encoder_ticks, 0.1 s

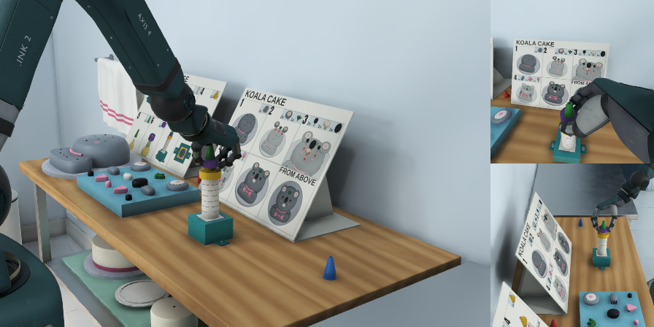R joints -19 22 119 -12 53, 608 228 971, 22 58 -78, 94 -35 0, 29, tips 15 23 124, 22 67 125, 4 68 125. Torso joints 587. Base. Camera -116 -687 1285, 64 72 -27, 75 -66 1
1830,2293,3399,1913,2651,29,15,23,124,22,67,125,4,68,125,587,0,0,2048

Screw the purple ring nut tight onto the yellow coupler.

1828,2296,3372,1969,2587,31,15,21,124,22,69,125,4,70,125,587,0,0,2048
